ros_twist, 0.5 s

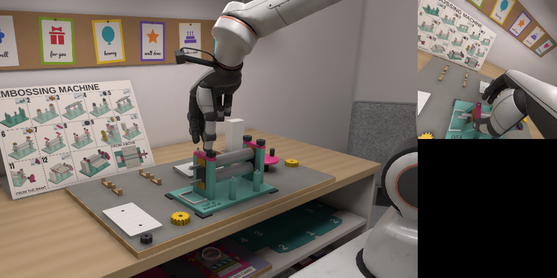R 530 86 171, 1 1 -100, 93 -36 1, 52, tips 27 21 178, 34 95 178, 9 95 178, -14 57 94, -30 55 85. Base. Camera -161 634 415, 75 -61 -27, -63 -78 2

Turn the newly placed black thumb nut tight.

twist: {linear: {x: -0.082, y: 0.022, z: -0.025}, angular: {x: 0.00, y: 0.00, z: 0.00}}
gripper: {position: 0.035}
thumb: {thumb_x: 0.001, thumb_y: 0.011, thumb_z: 0.001}
index: {index_x: 0.000, index_y: -0.006, index_z: 0.000}
middle: {middle_x: 0.000, middle_y: -0.004, middle_z: 0.000}
ring: {ring_x: -0.002, ring_y: 0.001, ring_z: 0.001}
little: {little_x: 0.001, little_y: 0.000, little_z: 0.000}
cmd_vel: {linear: {x: 0.000, y: 0.000}, angular: {z: 0.001}}
